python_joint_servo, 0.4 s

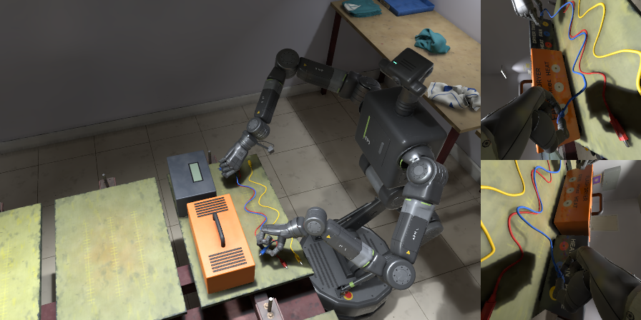R joints 105 37 -122 97 39 -30 19, 617 -153 75, 61 -31 -73, 43 90 -2, 2, tips 18 35 106, 18 59 108, 6 45 63, -10 43 56, -22 42 51. L joints 39 41 -31 110 34 -67 -32, 566 240 74, 56 38 -73, -54 84 2, 2, tips 18 -35 106, 18 -58 108, 6 -46 62, -10 -43 56, -22 -42 51. Torso joints 303. Base. Camera 824 905 1286, -17 -66 -73, -97 25 1
right.servo_j([1.837, 0.644, -2.135, 1.685, 0.685, -0.530, 0.329])
right.gripper.move(0.002)
right.move_thumb(0.018, 0.035, 0.106)
right.move_index(0.018, 0.059, 0.108)
right.move_middle(0.006, 0.045, 0.063)
right.move_ring(-0.010, 0.043, 0.056)
right.move_little(-0.022, 0.042, 0.051)
left.servo_j([0.677, 0.708, -0.545, 1.913, 0.601, -1.169, -0.563])
left.gripper.move(0.002)
left.move_thumb(0.018, -0.035, 0.106)
left.move_index(0.018, -0.058, 0.108)
left.move_middle(0.006, -0.046, 0.062)
left.move_ring(-0.010, -0.043, 0.056)
left.move_little(-0.022, -0.042, 0.051)
torso.move(0.303)
base.move(0.000, 0.000, 0.000)

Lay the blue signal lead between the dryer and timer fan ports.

right.servo_j([2.018, 0.522, -2.448, 1.572, 1.021, -0.065, 0.047])
right.gripper.move(0.000)
right.move_thumb(0.019, 0.042, 0.102)
right.move_index(0.019, 0.052, 0.104)
left.servo_j([0.731, 0.789, -0.552, 1.815, 1.016, -1.042, -0.944])
left.gripper.move(0.000)
left.move_thumb(0.018, -0.043, 0.102)
left.move_index(0.020, -0.050, 0.104)
left.move_ring(-0.010, -0.044, 0.056)
